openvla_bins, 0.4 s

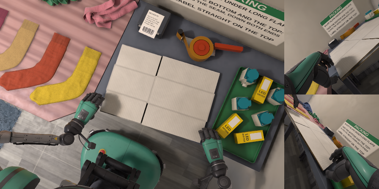R 267 189 1152, -4 -33 94, -25 -91 -33, 36, tips 15 22 124, 21 72 125, 4 73 126, -12 73 122, -28 75 109. L -192 41 1173, 27 -32 91, -44 80 41, 36, tips 15 -21 124, 21 -73 125, 4 -73 126, -12 -73 122, -28 -75 109. Base. Camera 1199, -1 -12 -99

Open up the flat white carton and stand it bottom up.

109 138 130 128 130 143 95 128 128 128 128 128 128 128 128 128 128 128 128 128 128 128 132 118 132 128 130 142 96 128 128 128 128 128 128 128 128 128 128 128 128 128 128 128 128 128 128
